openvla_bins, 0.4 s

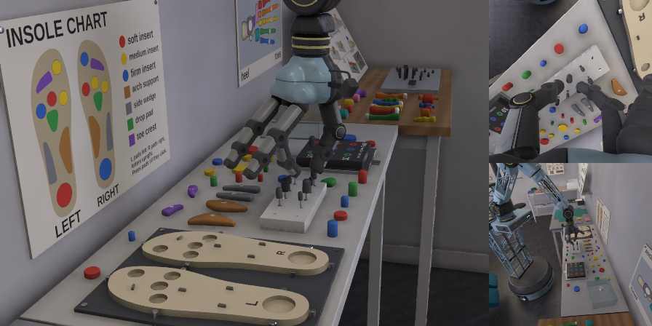R 101 -2 996, -1 95 30, -85 15 -50, 22, tips 0 -24 176, 30 125 157, 0 22 179, -30 124 157. Base. Camera 1210, -3 -95 -32

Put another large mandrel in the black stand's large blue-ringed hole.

130 147 134 128 128 128 17 128 132 128 128 128 128 128 124 128 128 128 128 128 128 128
